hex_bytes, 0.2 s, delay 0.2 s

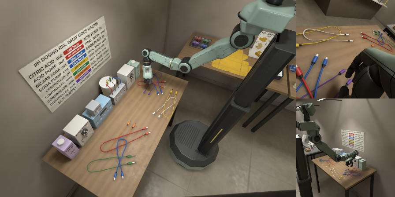R 44 1027 1013, 4 99 12, 2 12 -99, 12, tips 22 34 129, 24 78 130, 8 52 90, -13 48 80. Base. Camera 1976, 2 78 62, 100 -3 0

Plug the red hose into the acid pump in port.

800800800800800800E5A80080080080080080080080080080080080080C8007D4
